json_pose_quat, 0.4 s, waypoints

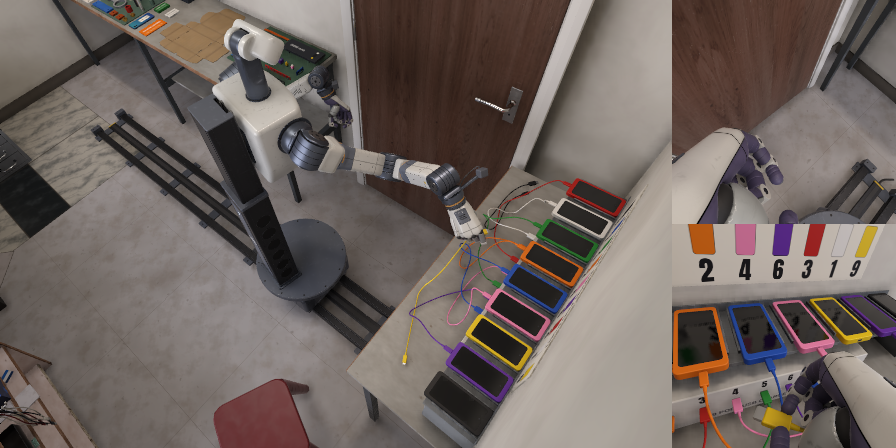R 337 -695 978, 40 -21 -89, -46 -89 0, 5, tips 18 32 107, 18 59 108, 7 45 64, -10 42 58, -21 41 52. L 365 63 841, -51 -44 -74, -86 21 46, 14, tips 17 -26 106, 17 -67 108, 7 -43 74, -10 -40 66, -21 -39 60. Base. Camera -317 -1032 2104, 26 48 -84, 79 -60 -10
{"right": {"position": [0.337, -0.695, 0.978], "rotation": [0.058, 0.945, -0.231, 0.225], "gripper": 0.005, "thumb": [0.018, 0.032, 0.107], "index": [0.018, 0.059, 0.108], "middle": [0.007, 0.045, 0.064], "ring": [-0.010, 0.042, 0.058], "little": [-0.021, 0.041, 0.052]}, "left": {"position": [0.365, 0.063, 0.841], "rotation": [0.359, 0.630, -0.689, -0.009], "gripper": 0.014, "thumb": [0.017, -0.026, 0.106], "index": [0.017, -0.067, 0.108], "middle": [0.007, -0.043, 0.074], "ring": [-0.010, -0.040, 0.066], "little": [-0.021, -0.039, 0.060]}, "base": [0.000, 0.000, 0.000]}

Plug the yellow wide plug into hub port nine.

{"right": {"position": [0.220, -0.723, 0.954], "rotation": [0.088, 0.883, -0.422, 0.188], "gripper": 0.000, "thumb": [0.018, 0.035, 0.105], "index": [0.019, 0.055, 0.106], "middle": [0.007, 0.045, 0.065], "ring": [-0.010, 0.043, 0.058]}, "left": {"gripper": 0.015, "thumb": [0.017, -0.026, 0.107], "middle": [0.007, -0.043, 0.075], "little": [-0.021, -0.039, 0.059]}}
